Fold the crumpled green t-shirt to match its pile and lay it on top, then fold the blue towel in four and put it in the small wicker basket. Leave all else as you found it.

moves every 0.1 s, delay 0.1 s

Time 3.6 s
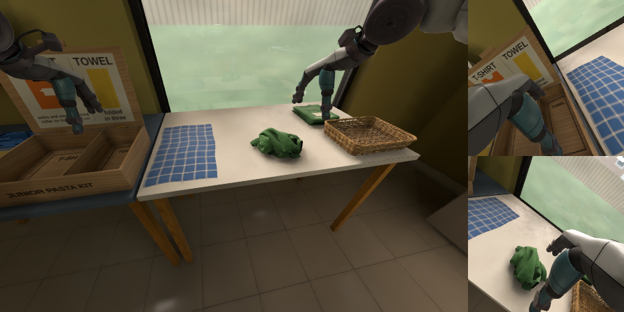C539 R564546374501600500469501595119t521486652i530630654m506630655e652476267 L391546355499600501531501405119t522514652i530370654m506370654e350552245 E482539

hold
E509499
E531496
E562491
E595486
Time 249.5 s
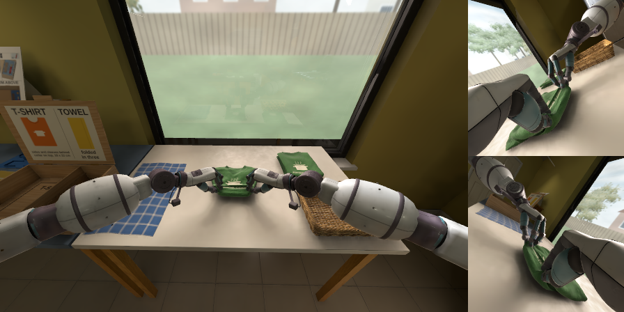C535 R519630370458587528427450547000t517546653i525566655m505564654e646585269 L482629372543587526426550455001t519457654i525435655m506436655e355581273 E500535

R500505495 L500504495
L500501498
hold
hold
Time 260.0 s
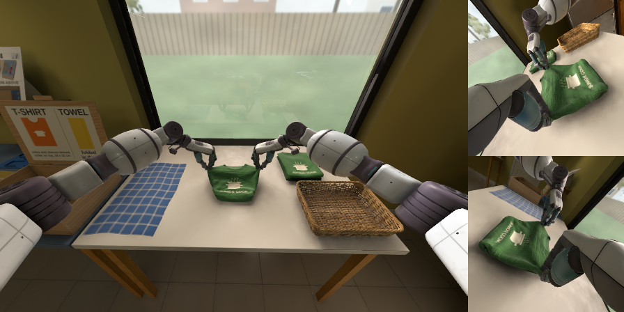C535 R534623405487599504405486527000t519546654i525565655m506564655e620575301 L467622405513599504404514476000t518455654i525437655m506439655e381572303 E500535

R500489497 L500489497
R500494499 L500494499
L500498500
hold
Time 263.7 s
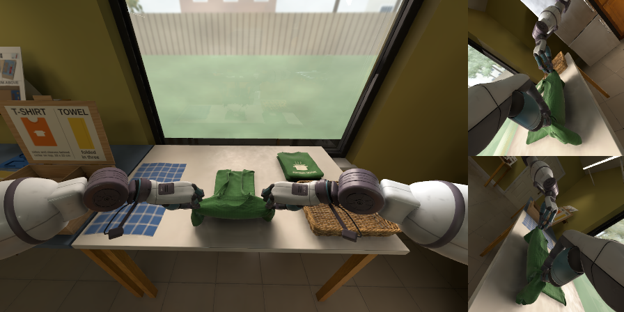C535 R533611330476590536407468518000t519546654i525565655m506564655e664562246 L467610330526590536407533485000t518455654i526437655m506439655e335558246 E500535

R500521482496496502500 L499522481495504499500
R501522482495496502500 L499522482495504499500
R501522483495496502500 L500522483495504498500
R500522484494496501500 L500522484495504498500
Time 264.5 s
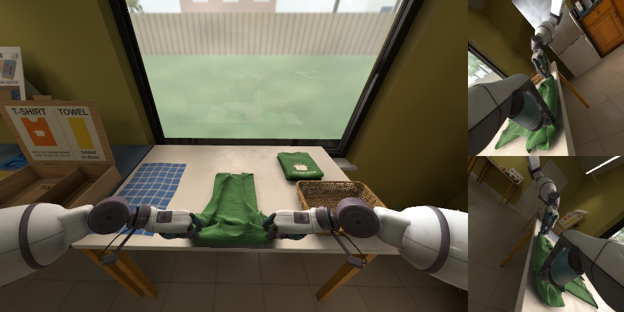C535 R532630316469593519407466512000t519546654i525565655m506564655e665566242 L466629316532593519407534491000t518455654i526437655m506439655e335563242 E500535

R500507497 L499507495
R500503498499499500500
L500500500
hold
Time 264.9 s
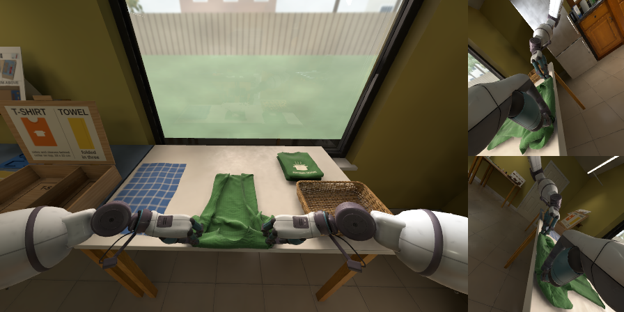C535 R532632315468593518407466511000t519546654i525565655m506564655e665566242 L466631315532593517406534492000t518455654i526437655m506439655e335564242 E500535

hold
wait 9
Rt505526490i503481492m500494496 Lt506473490i503517493m501506495
Rt504508496i504497498m500507499 Lt504491496i503501499m500491499
Rt503486499i504518500m500519500 Lt503513499i503479500m500474502
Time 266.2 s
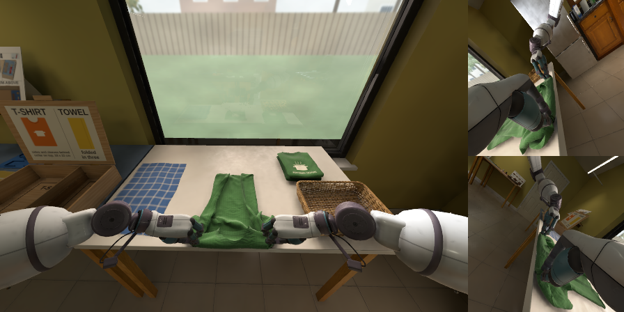C535 R532632315468593518407466511000t519546654i525566655m505565654e665566242 L466631315532593517406534491000t519454654i529436655m506437654e335564243 E500535

Rt502478500i503523500m500524500 Lt502522500i501474500m499470502
Rt501475500i502522500m500519500 Lt502525500i501473499m500479499
Rt500487500i501513499m500511500 Lt500513500i500486499m500492498
Rt500497500 Lt500503500i500496500
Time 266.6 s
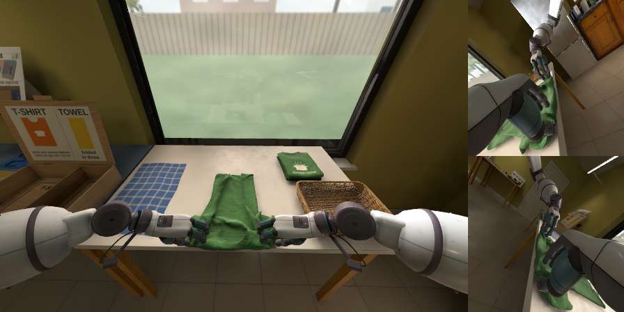C535 R532632315468593518407466511045t521524653i530589655m506589654e665566242 L466631315532593517406534491047t521476653i530409654m506409654e335564243 E500535

Ri500502500
hold
Li500501500
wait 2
R502488503498501498500 L498488503498499502500
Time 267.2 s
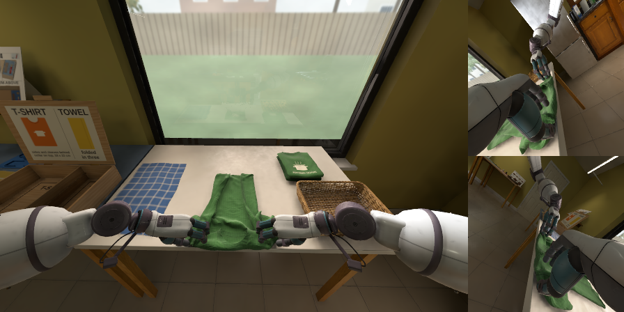C535 R532632315468593518407466511045t521525653i530591655m506591654e665566242 L466631315532593517406534491046t521475653i530409655m506409654e335564243 E500535

R504476506496501496500 L496476506496499504500
R505473512495501494500 L496472512495499506500e501487513
R503478518494501494500 L498477518494499506500
R500487527495501494500 L501487528495499506500
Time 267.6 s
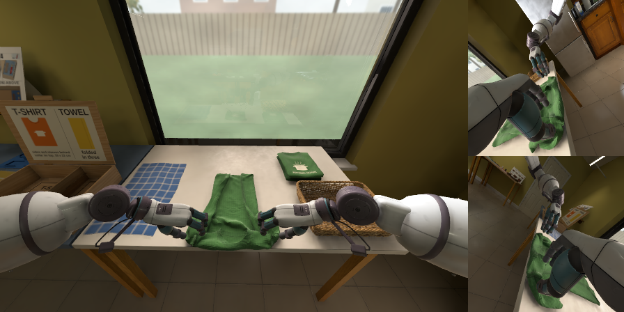C535 R534622320476596512405474515045t521525653i530591655m506591654e664564247 L464621319525596511404526488046t521475653i530409655m506409654e336560248 E500535

R497496534496501495500e487505531 L504496535496499505500
R495500541497502496500 L507500542497498505500
R494500546498502496500 L508500547498498504500
R493500550498502496500 L510500551498498504500e524507541
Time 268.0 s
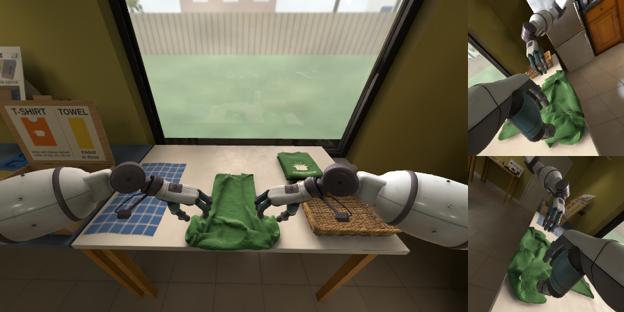C535 R533620336482598507403481518045t521525653i530591655m506591654e657567261 L467620336518598506403519485046t521475653i530409655m506409654e343564263 E500535

R493499553498502496500 L511500553498498504500e527504543
R492500554498502495500 L511499555498498505500e529503543
R492501553498502495500 L510500554499499505500e530503540
R492500551498502496500 L510500551499499504500e530501537
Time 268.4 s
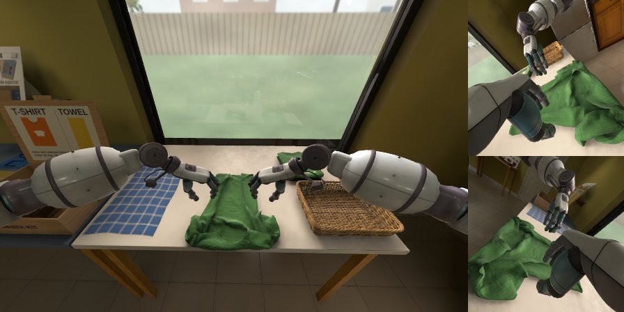C535 R530620356488599503403488521045t521525653i530591655m506591654e648570274 L470619357512599502402512482046t521475653i530409655m506409654e352565277 E500535

R493500548499502496500 L509501548499498504500e530500534
R493503546500502496500 L509503546500498504500e530501531
R493505546501502497500 L509505545501498503500e530501528
R493510545500502497500 L509510545501498503500e531503526
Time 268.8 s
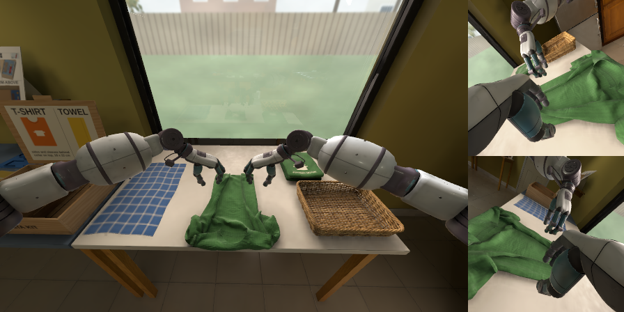C535 R527621377493600501403493524045t521525653i530591655m506591654e635570290 L474620377507600500402507480046t521475653i530409655m506409654e366566292 E500535

R492513545500502497500 L508513545500498503500e534502527
R492516545500502496500 L509516544500498504500
R492516544501502497500 L508516543501498504500
R494513535501502497500e471500519 L507514535501498503500
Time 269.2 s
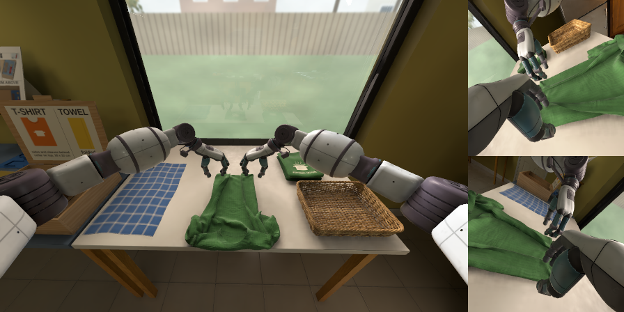C535 R524628398498600499404498526045t521525653i530591655m506591654e616572304 L478627399502600499403501477046t521475653i530409655m506409654e385568307 E500535

R496510525e479498514 L505510524
R498505513 L502505512
hold
hold
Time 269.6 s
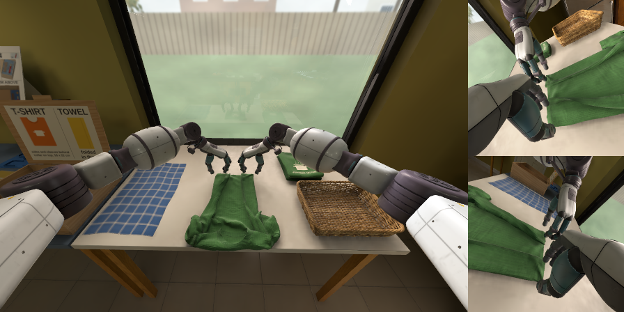C535 R523630405500600499404500527045t521525653i530591655m506591654e610572308 L480629406500600499403500476046t521475653i530409655m506409654e392568310 E500535

hold
R500505500 L500505499
R500509499 L500509499
R500511498 L500511499
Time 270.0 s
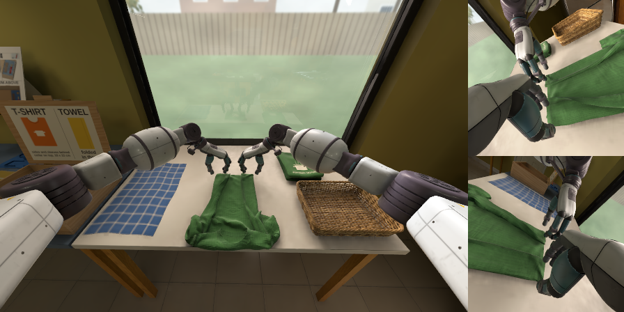C535 R523632405500600500404500527045t521525653i530591655m506591654e610573308 L479631405500600500403500476046t521475653i530409655m506409654e392569310 E500535

R500510498 L501510499
R500510499 L501510498
R499509499 L500509498
R499505499 L500506499
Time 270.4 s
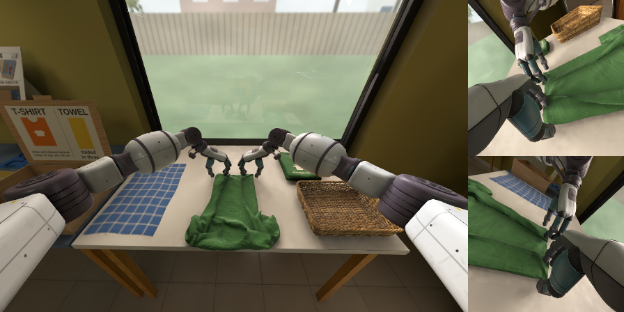C535 R523636404500600500404500527045t521525653i530591655m506591654e610575307 L480635405500600500403500476046t521475653i530409655m506409654e392572309 E500535

hold
R500501500
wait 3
Rt500505500i500496500m500496500 Lt500496500i500504500m500503500
Rt500506500i500494500m500495500 Lt500494500i500505500m500505500
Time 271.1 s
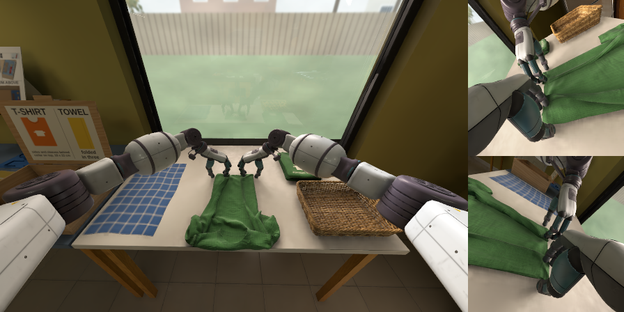C535 R522637404500600500404500527045t521525653i530591655m506591654e610575307 L480635405501600500403501476046t521475653i530410655m506409654e392572309 E500535

Rt500506500m500495500 Li500505500m500505500
Rt500505500i500494500m500495500 Lt500495500i500505500m500505500
Rt500505500i500494500m500495500 Lt500496500i500505500m500505500
Rt500504500i500494500m500495500 Lt500495500i500506500m500505500
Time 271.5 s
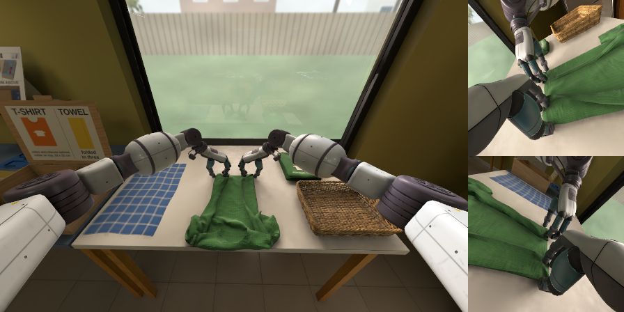C535 R522637404500600500404500527032t521532653i530585655m506584655e610575307 L480635405501600500403501476034t522469653i530414655m506415654e392572309 E500535

Rt500504500i500493500m500495500 Lt500495500i500506500m500505500
Rt500505500i500493500m500495500 Lt500495500i500507500m500505500
Rt500505500i500492499m500495500 Lt500495500i500507500m500505500
Rt500505500i500491499m500495500 Lt500495500i500508499m500505500
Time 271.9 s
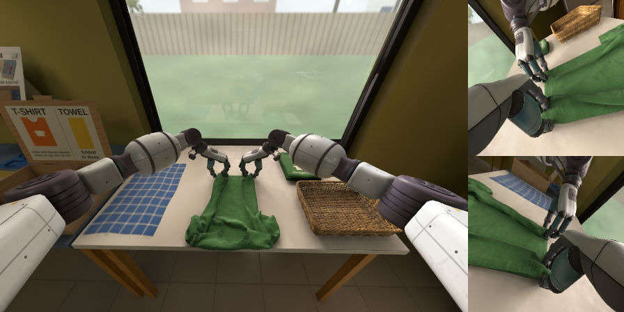C535 R522637404500600500404499527021t522537654i530579656m506578655e610575307 L480635405501600500403501476022t522463654i530419655m506421655e392572310 E500535

Rt500505500i500492499m500495500 Lt500495500i500509499m500505500
Rt500505500i500494500m500495500 Lt499495500i500508499m500505500
Rt500505500i500494500m500495500 Lt499495500i500507500m500505500
Rt499505500i500493500m500495500 Lt500495500i500507500m500505500
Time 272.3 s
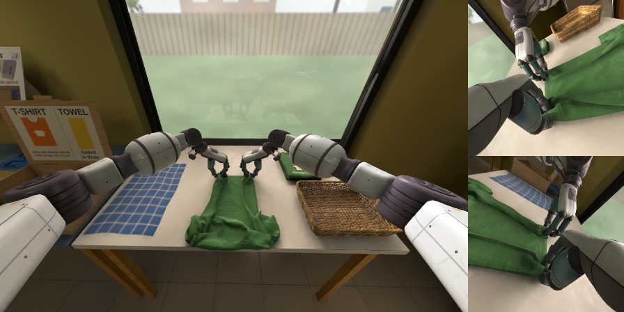C535 R522637404500600500404500527008t522543654i530571655m506572655e610575307 L480635405501600500403501476010t521457654i530426655m506427655e392572309 E500535

Rt499506500i500492499m500494500 Lt500494500i500507500m500505500
Rt500506500i500491499m500494500 Lt500494500i500509499m500505500
Rt500507499i500496498m500494499 Lt500494500i500504499m500506500
Rt500504499m500494500 Lt500492499i500503498m500506499
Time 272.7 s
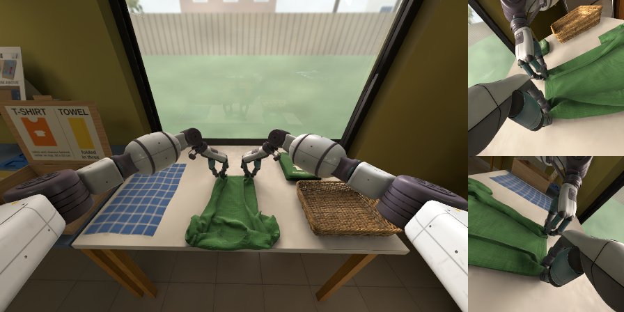C535 R522637404500600500404500527000t521546655i530567656m506566655e610575307 L480635405501600500403501476002t521454654i530431656m506432655e392572310 E500535

Rt501515495i499489496m500496498 Lt500494498i500504498m500504499
Rt502526491i499484494m501493496 Lt501485495i500513496m500504497
Rt504535487i499479491m501491494 Lt502476491i499520494m501507496
Lt503469487i499524491m501509494
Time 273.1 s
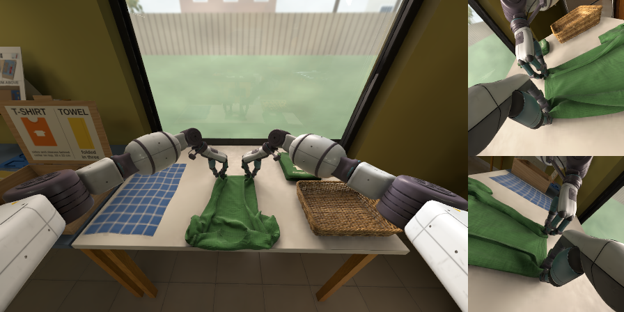C535 R522637404500600500404500527000t521545655i529564655m506563654e610575307 L480635405501600500403501476000t521452654i530431656m505434655e392572310 E500535

Rm501492496 Lm501509495
hold
Li491516493
hold
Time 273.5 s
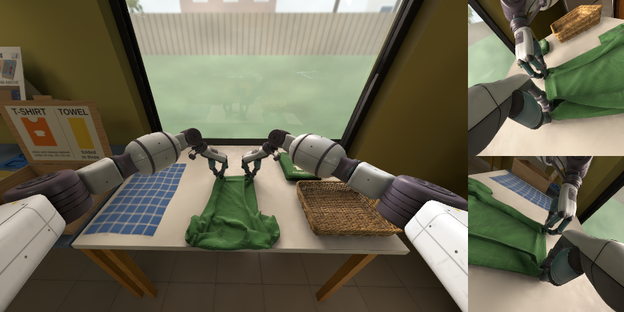C535 R522637404500600500404500527000t521546655i529564655m506563654e610575307 L480636405501600500403501476000t521450654i538438654m506436654e392572309 E500535

Lt504472489
Li498519492
hold
hold
hold
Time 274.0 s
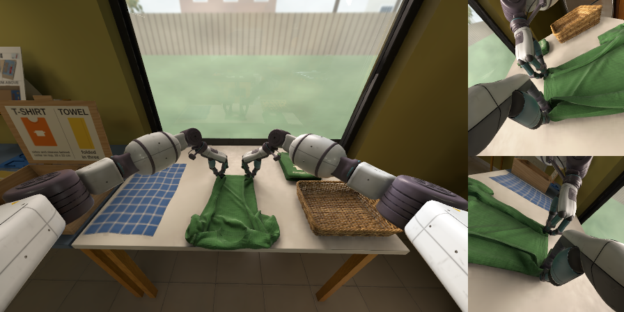C535 R522637404500600500404500527000t521546655i529564655m506563654e610575307 L480635405500600500403500476000t516449653i531435655m505434655e392572309 E500535

hold
R500502501
hold
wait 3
R501495498 L499496498500500500500e496495499
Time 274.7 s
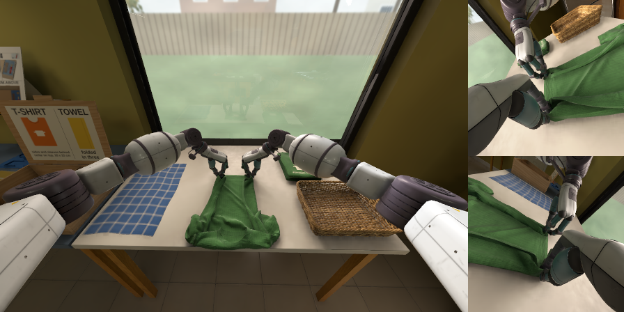C535 R522637404500600500404500527000t521545655i529564655m506562654e610575307 L480635405500600500403500476000t516449653i531435655m505434655e392572310 E500535

R501489496500499501500 L499490496500500499500e493493498
R501480495501499503500 L498481495501501498500e490493496
R501475493501499504500 L499475492501502496500e488494495
R502472492501498504500 L498472492501502496500e487493495
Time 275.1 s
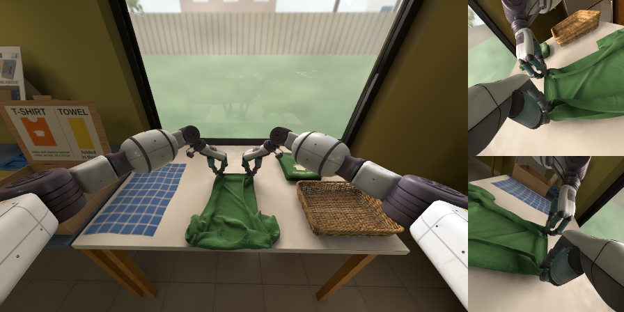C535 R523631402497600501404497526000t521546655i529564655m506563654e612574306 L480630403503600501403503477000t516449653i531435655m505434655e389570308 E500535

R502474491501498503500 L498474492500501496500e488493495
R502479493501499503500 L499479494500501497500
R501484496 L499485496500501498500
R500493498499499501500 L500493498
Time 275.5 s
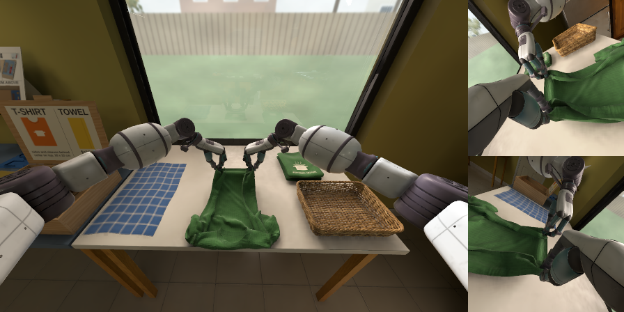C535 R523620399492600503403492524000t521546655i529564655m506563654e618571304 L479619400508600502403508479000t516449653i531435655m505434655e383567306 E500535

R500498500
hold
L500500500
hold
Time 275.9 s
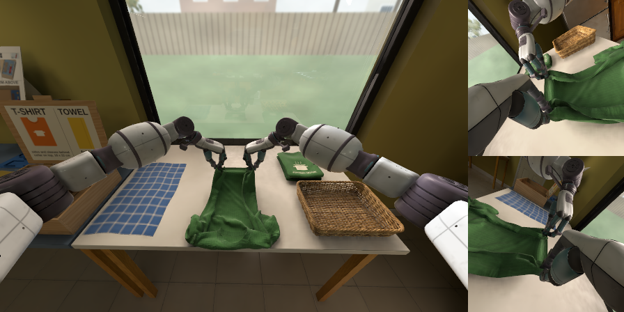C535 R523619399492600502403492524000t521546655i529564655m506563654e618571304 L479618399508600502403508479000t516449653i531435655m505434655e383566306 E500535

hold
hold
R500492496500500501500 L500493497500501499500
R500483492e509492496 L500484492
